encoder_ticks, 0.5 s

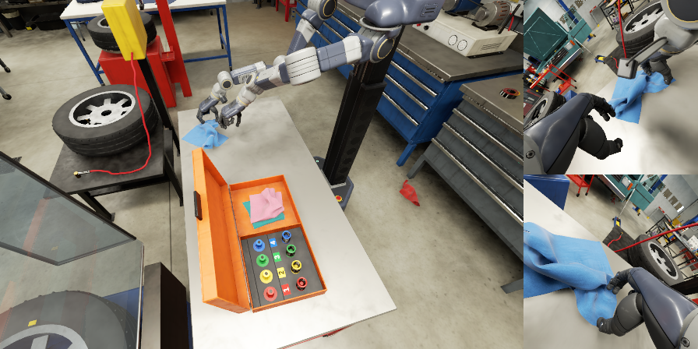R joints -12 42 13 42 -12 -45 5, 676 -136 15, 1 0 -100, 100 0 1, 53, tips 15 11 124, 23 79 125, 6 78 124, -10 40 64, -21 39 58. L joints 14 87 -124 79 45 -46 92, 579 40 105, 4 -1 -100, -100 9 -4, 41, tips 15 -19 124, 24 -75 125, 7 -75 125, -10 -40 66, -21 -39 60. Torso joints 679. Base. Camera 660 937 817, -15 -62 -77, -97 25 -1
1908,2522,2201,2521,1913,1534,2101,53,15,11,124,23,79,125,6,78,124,-10,40,64,-21,39,58,2206,3042,639,2943,2559,1529,3093,41,15,-19,124,24,-75,125,7,-75,125,-10,-40,66,-21,-39,60,679,0,0,2048

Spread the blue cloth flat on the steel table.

1909,2518,2201,2511,1912,1552,2103,27,15,25,123,23,67,125,6,67,125,-10,40,60,-21,39,53,2206,3042,639,2941,2561,1530,3091,41,15,-19,124,24,-74,125,7,-74,125,-10,-40,66,-21,-39,60,679,0,0,2048
